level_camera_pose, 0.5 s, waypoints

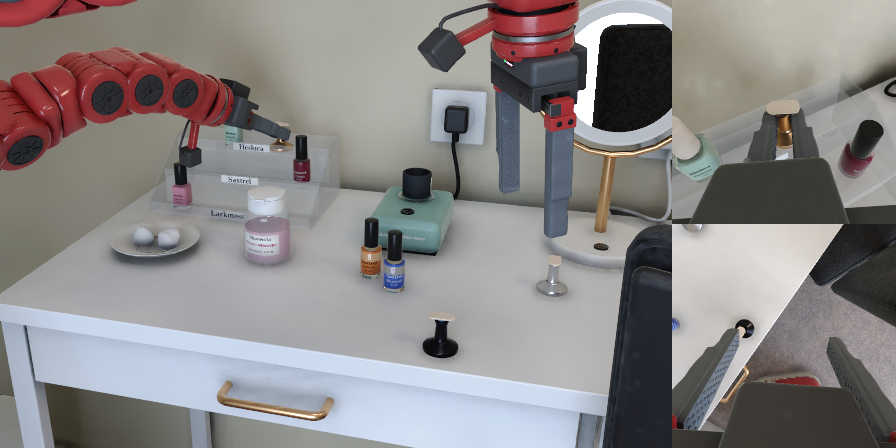R 172 248 661, 11 99 11, 24 8 -97, 80. L -91 341 1201, 56 47 68, 78 0 -63, 12. Camera 446, 0 38 92, 100 0 0
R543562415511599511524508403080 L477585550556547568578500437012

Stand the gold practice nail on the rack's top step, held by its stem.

R543562415510599510524508403080 L477585550556547568578500437040
